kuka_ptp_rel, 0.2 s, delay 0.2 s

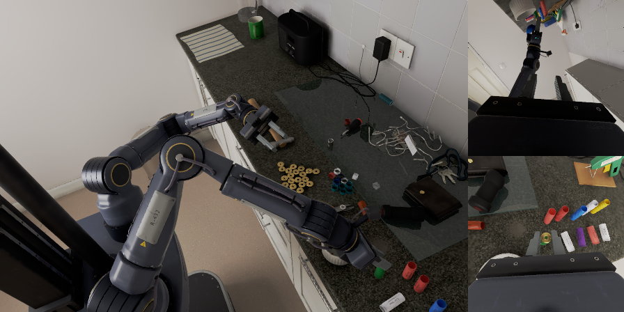R joints -41 67 -79 92 73 25 128, 641 -319 73, 59 -33 -74, -20 -94 27, 21. L joints 48 92 99 90 143 -46 90, 555 37 210, 16 -99 5, 86 17 48, 36. Torso joints 527. Camera 307 -558 844, 13 68 -72, 92 -35 -17

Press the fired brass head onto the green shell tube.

R: PTP_REL {A1 -0.20, A2 0.86, A3 -0.80, A4 -0.23, A5 -0.66, A6 0.34, A7 1.38}
R: GRIP(0.0)
